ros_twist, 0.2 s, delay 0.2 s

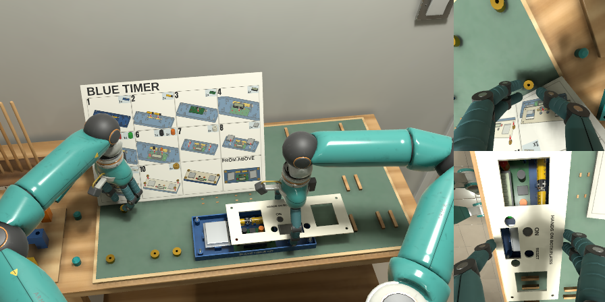R 426 -197 64, 1 0 -100, 98 -19 1, 106, tips 0 -62 146, 12 61 147, -12 61 148. L 598 162 53, -1 -1 -100, 70 71 -1, 20, tips 0 19 145, 12 -18 147, -12 -18 146. Base. Camera -124 135 985, 63 -21 -74, -31 -95 1

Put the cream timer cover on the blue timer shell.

right_twist: {linear: {x: 0.101, y: 0.135, z: -0.001}, angular: {x: 0.00, y: 0.00, z: 0.00}}
right_gripper: {position: 0.091}
right_thumb: {thumb_x: 0.000, thumb_y: 0.000, thumb_z: 0.000}
right_index: {index_x: 0.000, index_y: 0.000, index_z: 0.000}
right_middle: {middle_x: 0.000, middle_y: 0.000, middle_z: 0.000}
left_twist: {linear: {x: 0.000, y: 0.000, z: 0.000}, angular: {x: 0.00, y: 0.00, z: 0.00}}
left_gripper: {position: 0.021}
left_thumb: {thumb_x: 0.000, thumb_y: 0.000, thumb_z: 0.000}
left_index: {index_x: 0.000, index_y: 0.000, index_z: 0.000}
left_middle: {middle_x: 0.000, middle_y: 0.000, middle_z: 0.000}
cmd_vel: {linear: {x: 0.000, y: 0.000}, angular: {z: 0.00}}
